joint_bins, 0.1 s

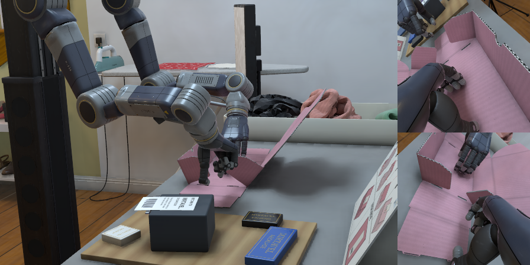R joints 4 33 18 60 27 -98 -97, 512 -203 812, 0 1 -100, 16 99 1, 33, tips 16 14 111, 16 80 112, 6 43 74, -10 40 66, -21 39 60. L joints 11 23 -26 68 46 -77 -75, 470 53 776, 1 -1 -100, -12 99 -1, 69, tips 14 -4 124, 21 -89 125, 5 -88 125, -13 -90 121, -27 -90 109. Torso joints 631. Base. Camera 954 -1437 1225, -35 91 -22, 94 35 -4

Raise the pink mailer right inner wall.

131 129 128 125 129 126 122 79 128 128 128 127 129 129 128 128 128 128 128 128 128 128 128 128 128 128 128 128 128 128 181 128 128 128 128 128 128 128 128 128 128 128 128 128 128 128 128 128 128 128
